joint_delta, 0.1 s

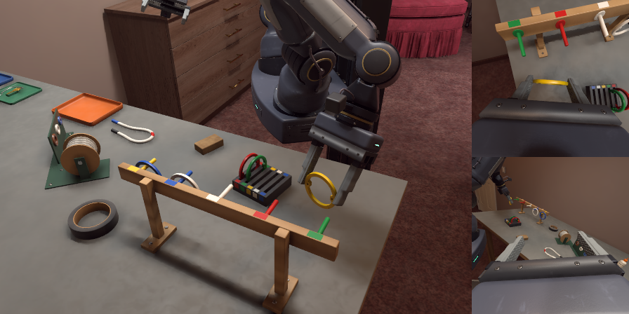R joints 22 20 14 112 66 71 29, 430 -75 273, 12 99 -11, 93 -8 36, 110. L joints 15 26 -99 110 75 66 70, 144 624 135, 45 30 -84, 55 -83 0, 69. Torso joints 461. Camera 322 1131 580, -5 -81 -58, -99 10 -6

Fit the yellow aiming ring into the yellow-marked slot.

R500499500500500500501500 L489485499501460538435490 T499
